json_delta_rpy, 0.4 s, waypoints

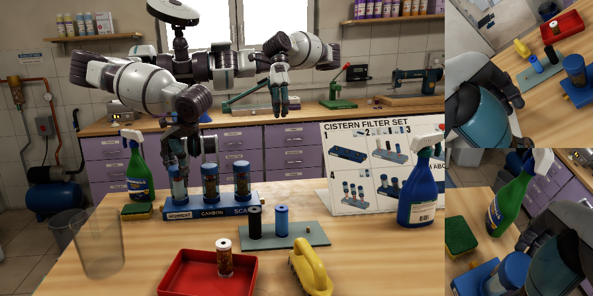R 670 10 161, -1 0 -100, -82 -57 0, 62, tips 21 16 153, 30 99 155, 6 99 155. L 507 369 294, 0 -1 -100, -100 -2 0, 46, tips 21 -25 153, 30 -91 155, 6 -91 154. Base. Camera 1613 166 522, -95 0 -31, 2 100 -7

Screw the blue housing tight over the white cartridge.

{"right": {"position": {"x": 0.4, "y": 0.7, "z": -0.2}, "rotation": {"roll": -0.2, "pitch": -0.1, "yaw": -1.6}, "grip": 0.44, "thumb": {"thumb_x": 0.0, "thumb_y": 5.0, "thumb_z": 0.0}, "index": {"index_x": 0.0, "index_y": -5.0, "index_z": 0.0}, "middle": {"middle_x": 0.0, "middle_y": -5.0, "middle_z": 0.0}}, "left": {"position": {"x": 0.2, "y": -0.1, "z": 0.0}, "thumb": {"thumb_x": 0.2, "thumb_y": 0.6, "thumb_z": 0.0}, "index": {"index_x": 0.0, "index_y": -0.3, "index_z": 0.0}, "middle": {"middle_x": 0.0, "middle_y": 0.1, "middle_z": 0.0}}, "base": {"forward": 0.0, "left": 0.1, "turn_left": 0.0}}
